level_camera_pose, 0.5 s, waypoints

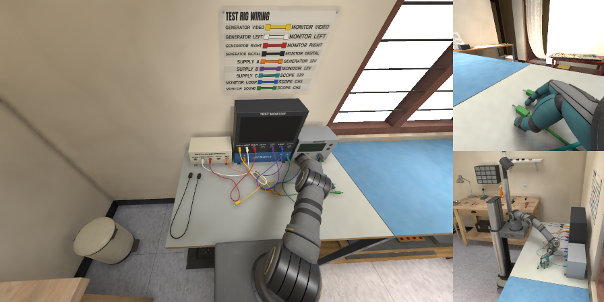R 563 706 455, 71 68 19, 26 0 -97, 17, tips 13 18 105, 13 60 105, 6 36 63. Base. Head -3 45. Camera 718, 0 71 71, 100 0 0
R641676364571568519526500403017t500500500i500500500m500500500 B500500500 E500500

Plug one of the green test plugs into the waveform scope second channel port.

R641677364571568519526500403008t500507500i500494500m500501500 E499500
